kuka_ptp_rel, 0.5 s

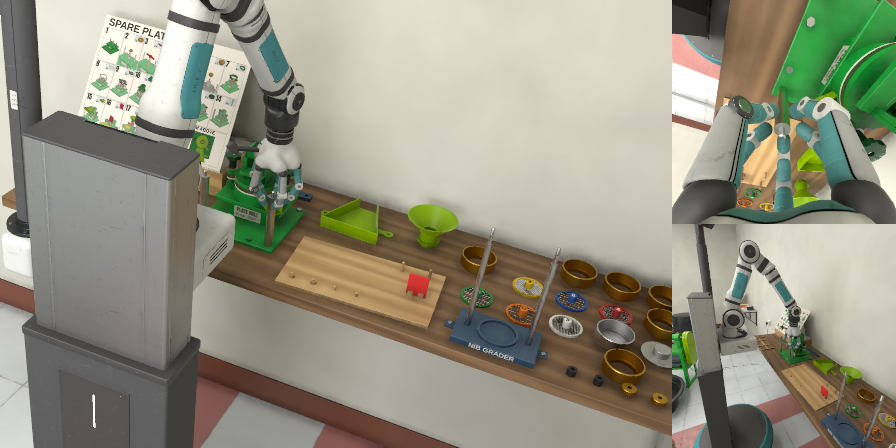R joints 13 10 133 1 36 18, 426 -80 137, 0 0 -100, 86 -51 0, 31, tips 0 -24 146, 23 -7 146, 14 19 147, -14 19 146, -22 -7 147. Torso joints 703. Base. Camera -1106 -655 1119, 82 22 -53, 34 -93 13

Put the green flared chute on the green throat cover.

PTP_REL {A1 1.17, A2 -3.23, A3 -4.79, A4 0.01, A5 8.34, A6 -3.17}
GRIP(50.1)
SET_thumb({thumb_x 0.0, thumb_y -11.1, thumb_z 0.4})
SET_index({index_x 10.7, index_y -3.9, index_z 0.4})
SET_middle({middle_x 6.5, middle_y 9.0, middle_z -0.1})
SET_ring({ring_x -5.9, ring_y 8.8, ring_z 0.4})
SET_little({little_x -10.2, little_y -3.1, little_z 0.6})
